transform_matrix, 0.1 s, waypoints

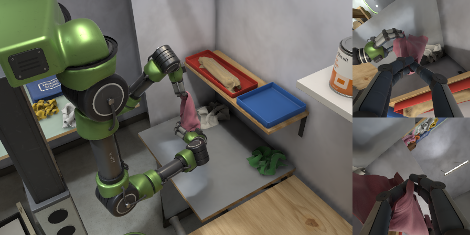R 446 64 1050, -4 99 -11, -87 2 49, 0, tips 0 -4 146, 12 4 147, -12 3 148. L 478 79 1206, 22 0 -98, 53 84 12, 0, tips 0 6 146, 12 -3 147, -12 -6 147. Base. Camera -50 -884 1997, 35 68 -64, 86 -50 -7
right matrix: -0.490 -0.871 -0.040 0.446 -0.113 0.018 0.993 0.064 -0.864 0.492 -0.107 1.050; gripper: 0.000; thumb: 0.000 -0.004 0.146; index: 0.012 0.004 0.147; middle: -0.012 0.003 0.148
left matrix: -0.816 0.534 0.222 0.478 0.548 0.837 0.001 0.079 -0.185 0.122 -0.975 1.206; gripper: 0.000; thumb: 0.000 0.006 0.146; index: 0.012 -0.003 0.147; middle: -0.012 -0.006 0.147
base: 0.000 0.000 0.000

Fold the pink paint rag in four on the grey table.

right matrix: -0.452 -0.891 -0.047 0.444 -0.223 0.062 0.973 0.053 -0.864 0.450 -0.226 1.056; thumb: 0.000 0.018 0.132; index: 0.012 -0.014 0.138; middle: -0.012 -0.017 0.137
left matrix: -0.775 0.592 0.219 0.471 0.607 0.794 0.001 0.085 -0.173 0.134 -0.976 1.202; thumb: 0.000 -0.017 0.133; index: 0.012 0.014 0.138; middle: -0.012 0.012 0.139
